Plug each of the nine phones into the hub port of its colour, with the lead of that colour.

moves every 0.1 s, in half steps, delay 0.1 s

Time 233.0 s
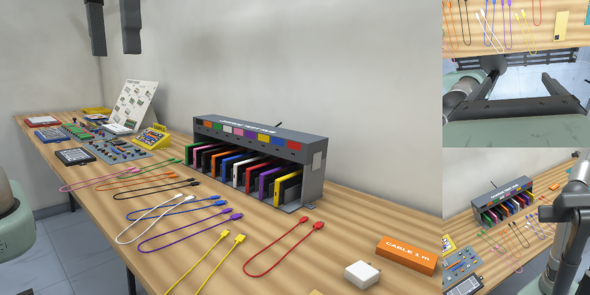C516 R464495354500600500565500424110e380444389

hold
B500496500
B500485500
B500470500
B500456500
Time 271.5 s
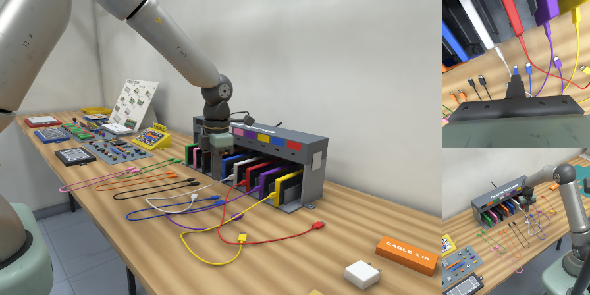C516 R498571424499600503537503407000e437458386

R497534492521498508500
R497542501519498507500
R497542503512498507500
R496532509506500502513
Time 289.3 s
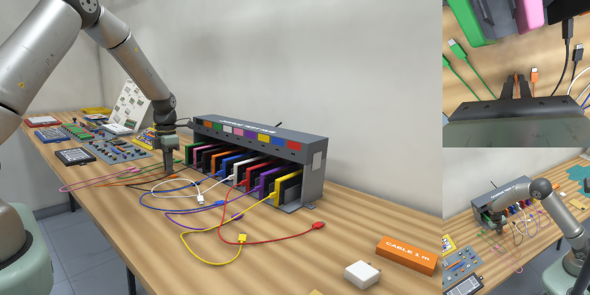C516 R458584470501600498549497413013e424466411

R499498502505500504487
R499498504
R499498504
hold
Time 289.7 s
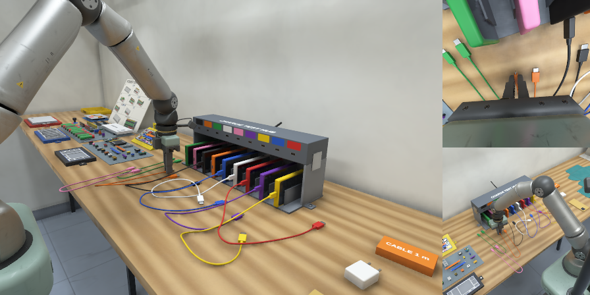C516 R457584471500600500549500413006e425466410

R497502501
R499506502
R499510502
hold
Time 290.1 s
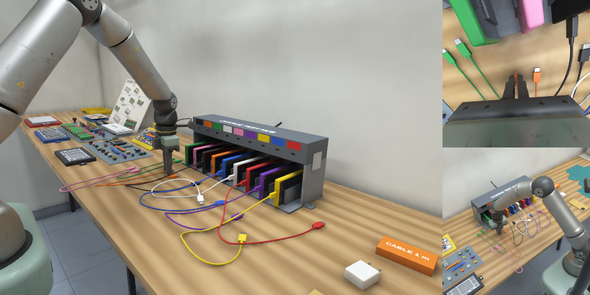C516 R457584471500600500549500413006e425466411

hold
R500480500
R503452499500498500500
R512434492500494500500
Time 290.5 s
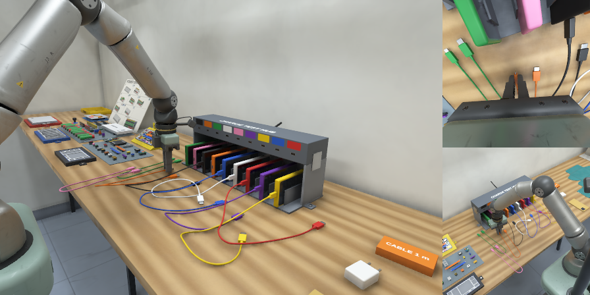C516 R457581471500600500549500413006e425465410

R525440484500490500500
R546462468500488500500
R567484453500486500500
R582496443500486500500
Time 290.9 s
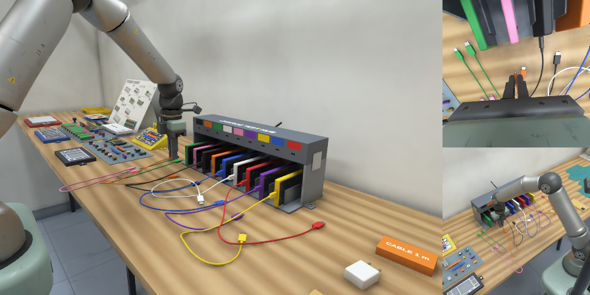C516 R465570466500600500556500417006e425461403

R587500441500486500500
R583504444498488499500
R575512454498490499500
R554520478
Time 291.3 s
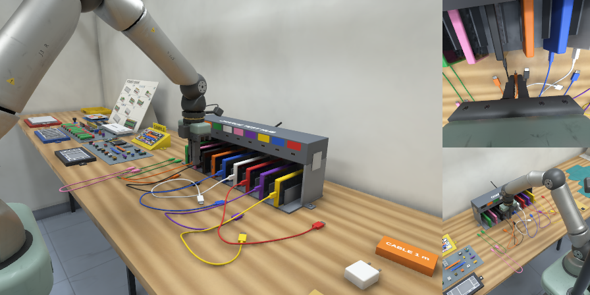C516 R483571454500600500564500423006e433461398

R533526498
R514518503
hold
hold
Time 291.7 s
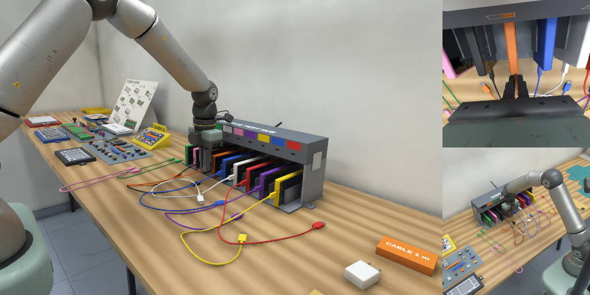C516 R489575452500600499565500424006e438465399

hold
R507500505
R512500509
R511502511
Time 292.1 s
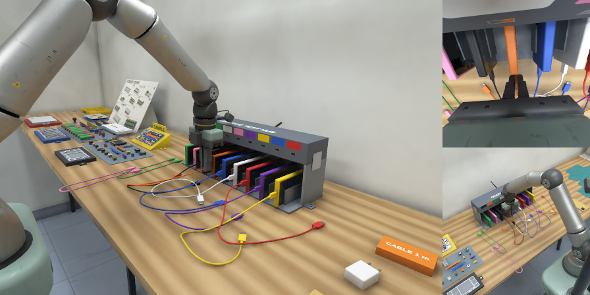C516 R491575453500600500565500424006e439465399

R508500507
R510500508
R513500511
R516500515
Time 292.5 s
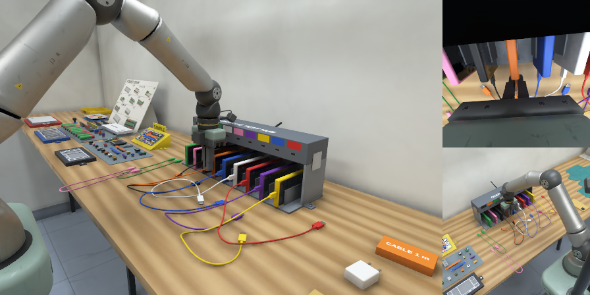C516 R491575454499600499565500424006e440466400

R521500519
R521502519
hold
hold
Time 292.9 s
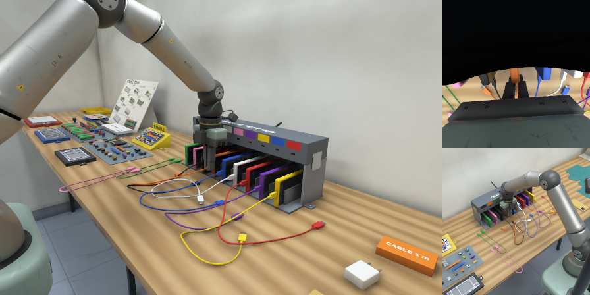C516 R492575455498600498565500424006e441468401

R508500507
R503500503504500495514
R502500501
hold
hold
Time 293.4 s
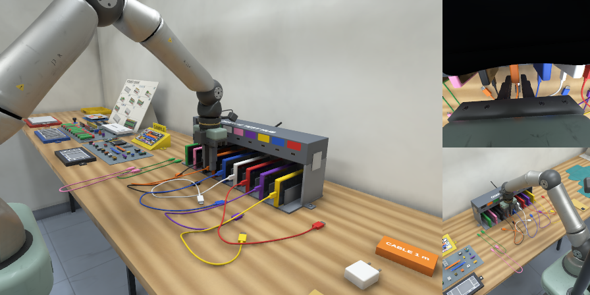C516 R493575456500600499565500424020e440467401

hold
hold
R492482499
R481466499
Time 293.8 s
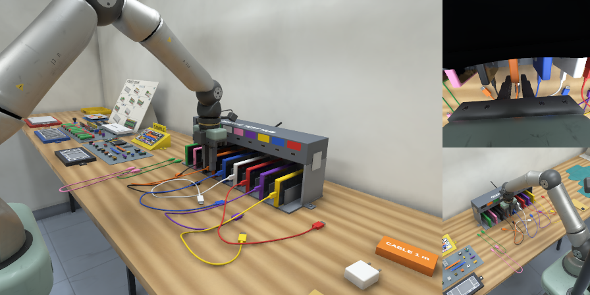C516 R492573455500600500565500424020e439466400

R458472510
R436490522500498500493
R416500530
R405500534500496500500
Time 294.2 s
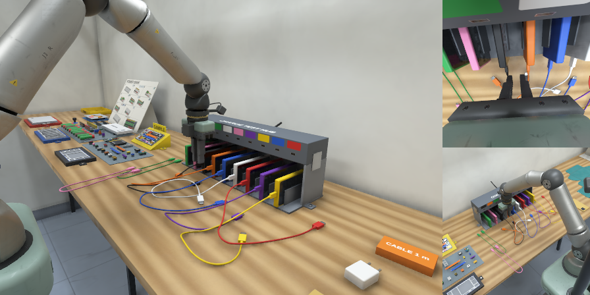C516 R482570458500600500566500425013e434463399

R402500537
R402500537499496502500
R403502536499496502500
R405502536500496500500
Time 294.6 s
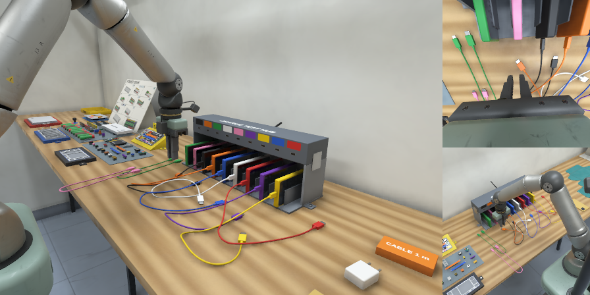C516 R460570466500600500568500426013e425460401

R405500536500496500500
R403500536500496500500
R403500536500496500500
R407500535502496501500
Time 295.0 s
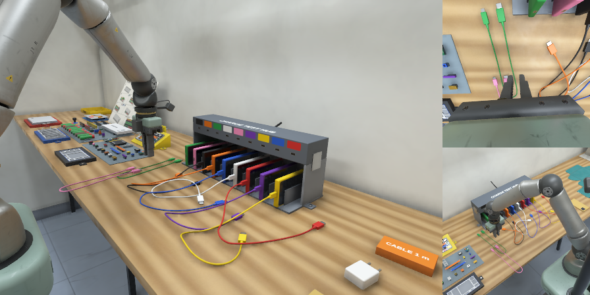C516 R439570474501600500570499428013e417458404

R427502528
R450502519499498502500
R474500512
hold
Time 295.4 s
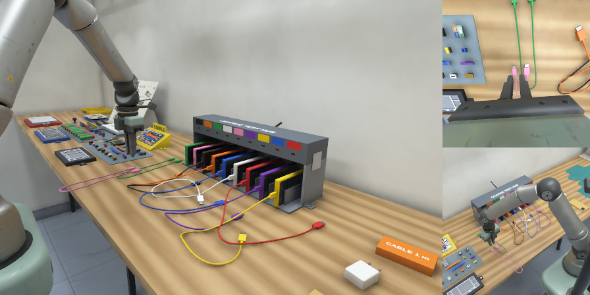C516 R424570479500600500571500430013e411459407

hold
R501500498
R501502498501500498500
R499516497494498493500
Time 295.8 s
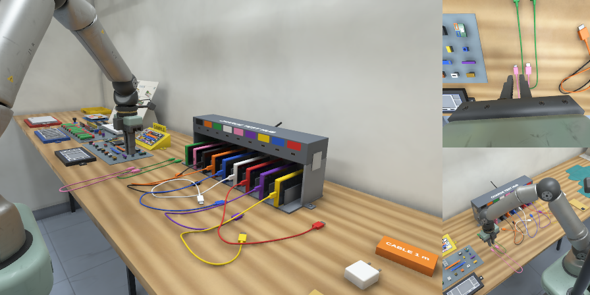C516 R424570479500600500571500430013e410459407

R496530494488496487500
R498540495485496484500
R500542494485498484500
R501536496487498489500
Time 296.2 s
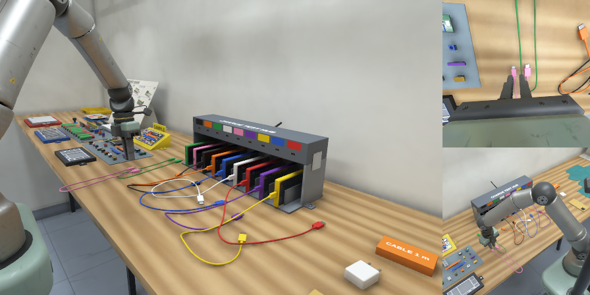C516 R424578478511599490572485432013e406463414

R501526498494498493500
R501520498499500497500
R500516500
R497510501
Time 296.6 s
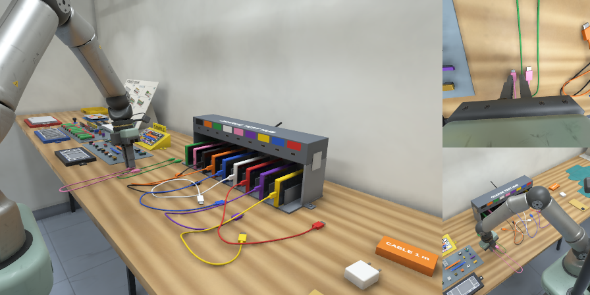C516 R424582478514598487572481433013e406466417

R497510503
R497510503
R494510504
R493510506506500507500
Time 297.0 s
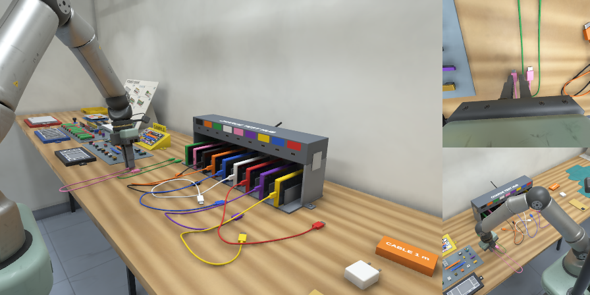C516 R423582478514598487572481433012e405466418

R493512506514500514500
R497512501516500519500
R499504502518500520500
R497498503
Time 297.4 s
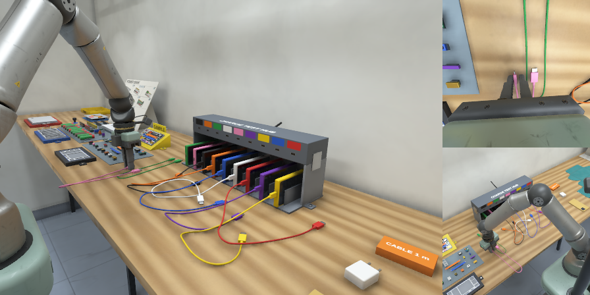C516 R422584479504600496573495432013e409465416

R497496501505500504487
R497498503
R499498502
R497500503
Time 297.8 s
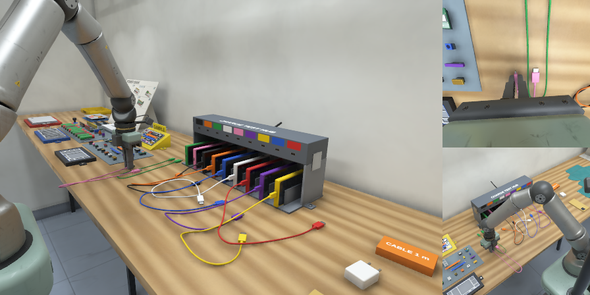C516 R422584480500600500573500432006e412464413

hold
R499506502
R499510502
hold
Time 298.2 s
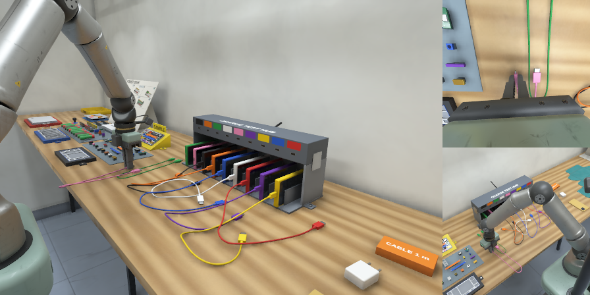C516 R421584480500600500573500432006e412464414

hold
R500484500
R506462500
R524452494500502500500
R545460489500504500500
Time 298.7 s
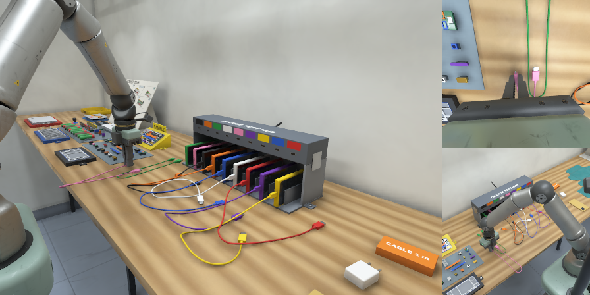C516 R422580480500600500573500432006e411462412

R568478485500506500500
R586492482500506500500
R596500479498508499500
R598500478498508499500
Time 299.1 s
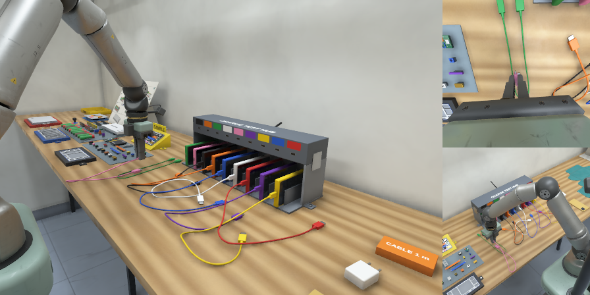C516 R436574477500600500571500429006e416461408

R598500480500506500500
R598500480500506500500
R593500480500506500500
R587500484500504500500
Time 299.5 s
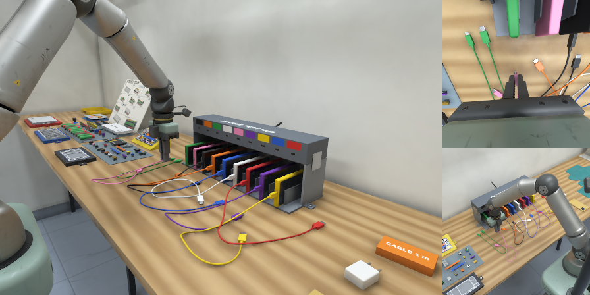C516 R457574473500600500567500426006e425463407

R568502496
R545502505
R521502506501500498500
hold
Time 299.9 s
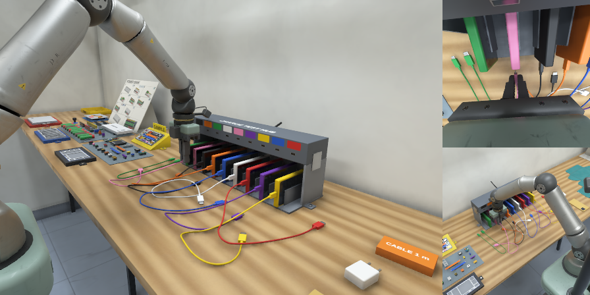C516 R472575471500600500565500424006e432467407

hold
hold
R505500504
R510498508
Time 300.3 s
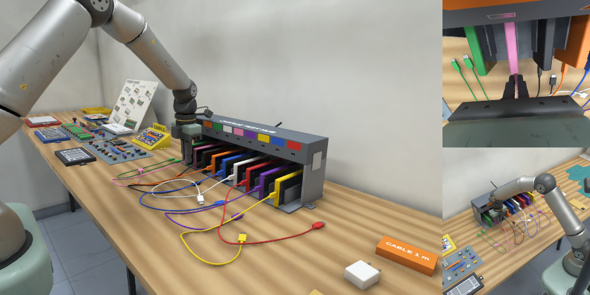C516 R473575472500600500565500424006e433467408

R512500509
R508500507
R509500510
R513500511
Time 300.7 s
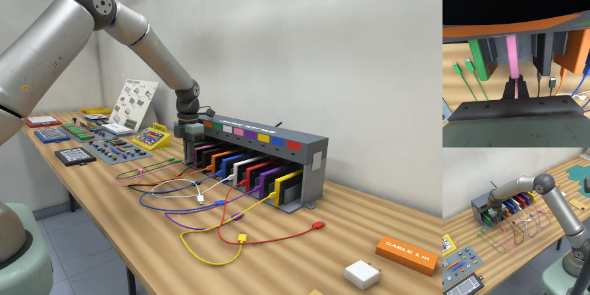C516 R475575473500600500565500424006e433468408

R517500513
R517500513
R517500513
hold
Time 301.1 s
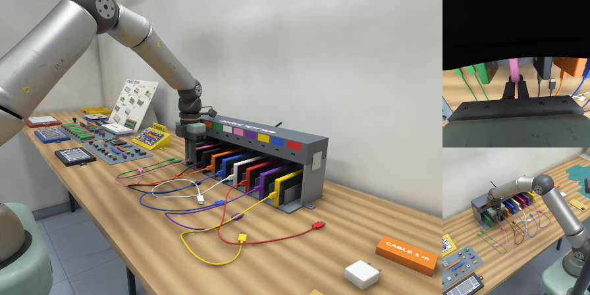C516 R476575474499600499565500424006e435470410

hold
R508500507
R501500503503500497514
R500500500
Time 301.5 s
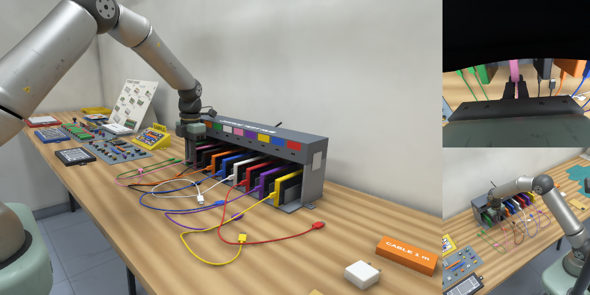C516 R476575474499600499565500424008e435470410

hold
hold
hold
hold
R494484500
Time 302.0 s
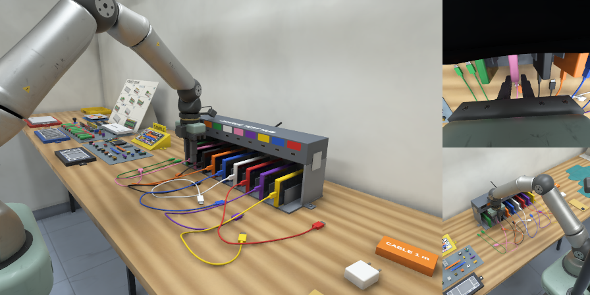C516 R476575474500600500565500424020e434469409

R487470501
R471474515
R457488533500496500493
R443498549500492500500
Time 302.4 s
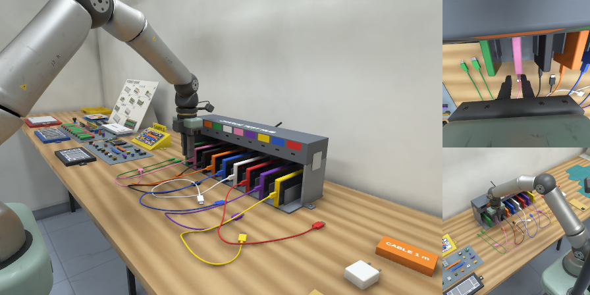C516 R473570475500600500565500424020e432467408

R433502558500492500500
R440502561500492500500
R457502563500492500500
R476500574500492500500
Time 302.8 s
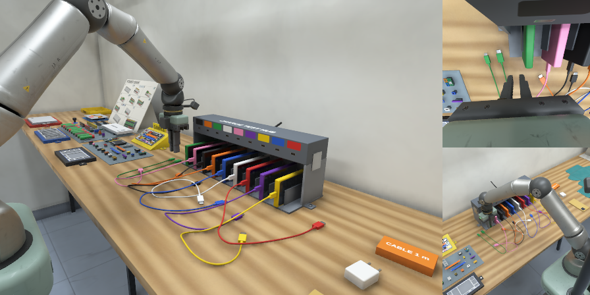C516 R459570487500600500570500428013e427469414

R486500582500492500500
R492502570502494501500
R497500548502496501500
R497500525
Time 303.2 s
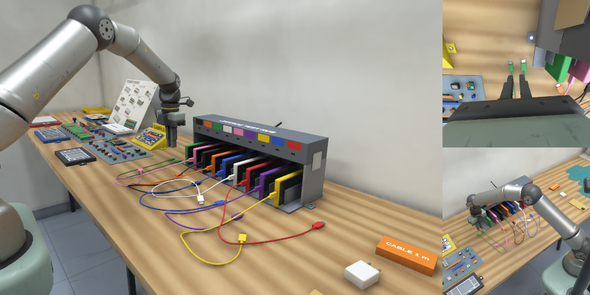C516 R455570503500600500574500432013e426479424

hold
hold
hold
hold
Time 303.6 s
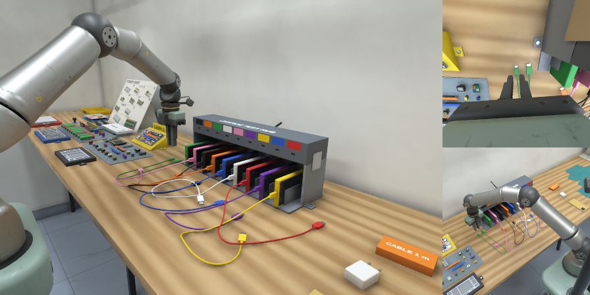C516 R455570506500600500574500433013e427481426

R500514496494500493500
R497532492488500487500
R497542492486498482500
R501542492484498481500
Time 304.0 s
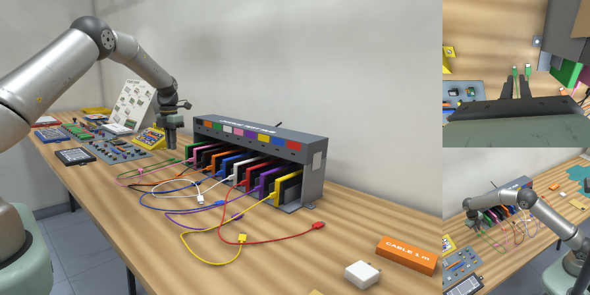C516 R455575505506600494574492433013e425483428

R501534496488500487500
R500526500
R501520498
R498518499
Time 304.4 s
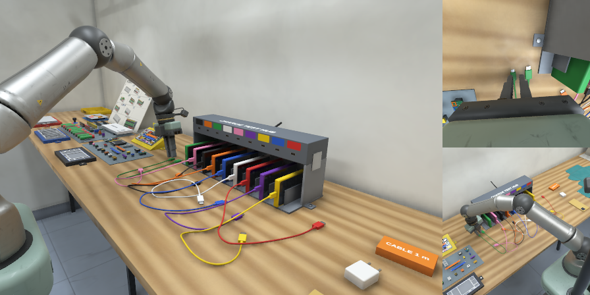C516 R455581504514598488573481434013e421488433

R497510501498500499500
R495510502
R494510504
R493510506501500503500
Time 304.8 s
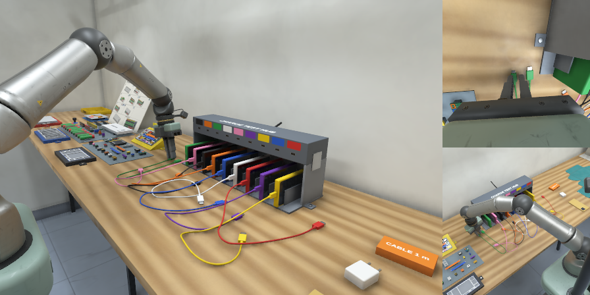C516 R455582505515598487573481434012e420489433

R493510506508500507500
R494512504514500514500
R497510501516500519500
R499502502516500519500
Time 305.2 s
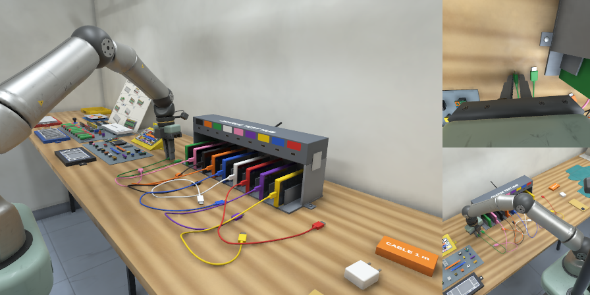C516 R453584506507600494574490433013e422487432

R497498501510500512500
R497498501502500505487
R497498503
R497500503500500500500
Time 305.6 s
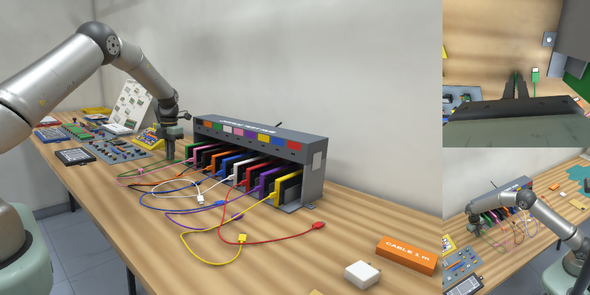C516 R453584506500600500574500433006e427486429

R497500503
hold
R497504501
R497510501
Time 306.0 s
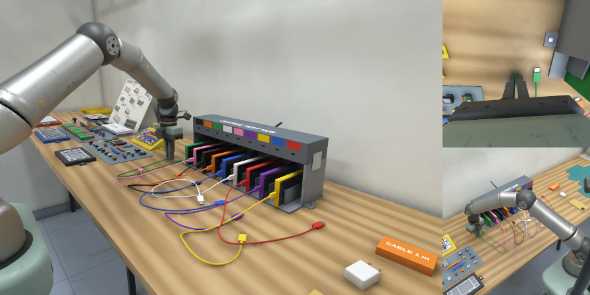C516 R452584506500600500574500433006e427486429

hold
hold
R490484492
R479462481500502500500
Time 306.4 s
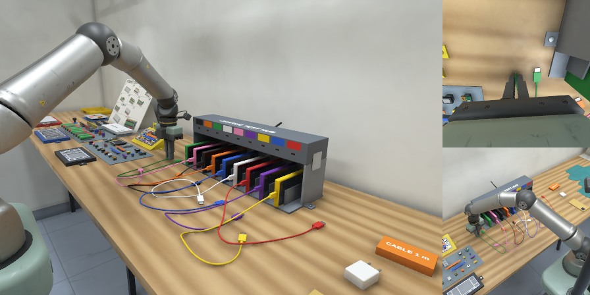C516 R452584506500600500574500433006e427486429

R476452467500506500500
R486462454500508500500
R515478437500510500500
R544490425500512500500
